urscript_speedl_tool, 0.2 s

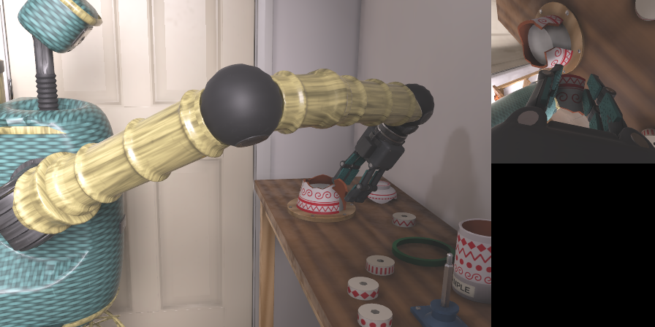R 237 360 1177, -44 85 31, 38 48 -79, 46. Camera 459, 0 25 97, 100 0 0

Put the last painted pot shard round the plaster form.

speedl(in_tool([0.092, -0.072, 0.000, -0.40, -0.15, 1.33]), a=5)
rq_move(169)
